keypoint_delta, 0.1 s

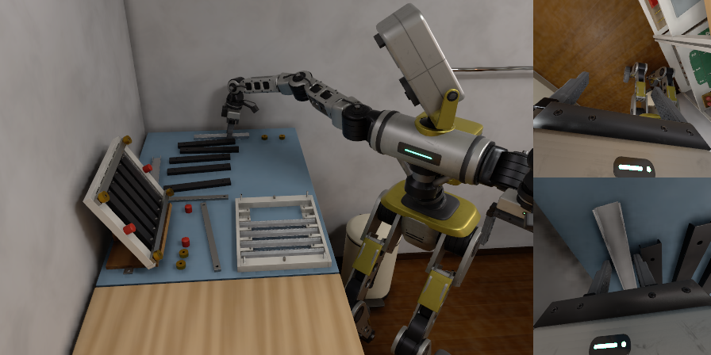R -153 801 1606, -20 98 -1, 8 0 -100, 40. L 501 596 664, 0 100 0, -71 0 71, 110. Base. Camera 818, 0 53 85, 100 0 0

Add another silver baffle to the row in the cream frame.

R500500500503499460497499539 L500500500
